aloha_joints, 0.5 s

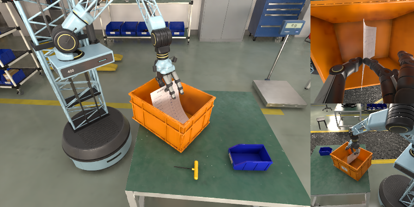R joints -78 50 -63 114 -121 -49 164, 593 310 871, 10 0 -100, 100 -1 10, 0, tips 0 -10 177, 30 105 171, 0 12 179, -30 105 171. Torso joints 448. Camera 1200 -244 1441, -60 48 -64, 64 77 -3
[-1.364, 0.877, -1.106, 1.990, -2.114, -0.861, 2.861, 0.00, 0.000, -0.010, 0.177, 0.030, 0.105, 0.171, 0.000, 0.012, 0.179, -0.030, 0.105, 0.171, 0.448]

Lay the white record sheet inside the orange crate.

[-1.346, 0.923, -0.969, 2.097, -1.967, -0.741, 2.759, 0.00, 0.000, -0.002, 0.174, 0.030, 0.106, 0.171, 0.000, 0.002, 0.176, -0.030, 0.106, 0.171, 0.449]
